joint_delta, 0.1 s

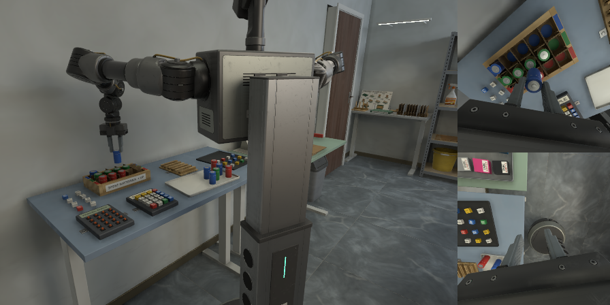R joints 111 62 -120 126 -75 2 22, 403 -400 219, 0 1 -100, -78 -63 0, 42. L joints 101 43 -123 82 -66 12 103, 568 416 175, 0 0 -100, -43 -90 1, 32. Torso joints 870. Base. Camera -767 511 545, 85 -43 -30, -45 -89 1

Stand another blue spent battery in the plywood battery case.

R499500500499500500500500 L477477478353507553411488 B500500500
